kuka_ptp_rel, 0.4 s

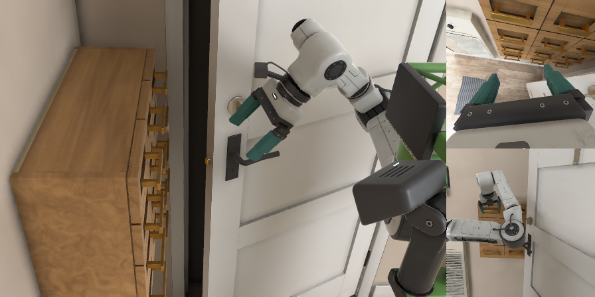R joints 103 84 -44 127 -83 95 4, 620 -214 1233, 63 -1 -78, 26 -94 22, 94. Torso joints 415. Camera 747 588 1748, -8 -82 -56, -100 7 4

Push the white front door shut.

PTP_REL {A1 7.91, A2 1.73, A3 -1.81, A4 -7.99, A5 -2.58, A6 1.57, A7 -16.28}
